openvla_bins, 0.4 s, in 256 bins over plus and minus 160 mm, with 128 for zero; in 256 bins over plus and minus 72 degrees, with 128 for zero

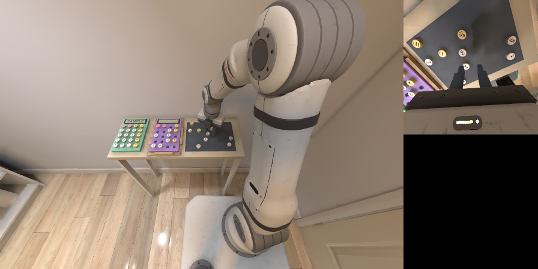R 41 -14 720, -1 61 79, 92 33 -24, 28. Camera 628, 0 -62 -79

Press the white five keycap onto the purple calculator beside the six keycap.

198 137 139 128 128 128 64
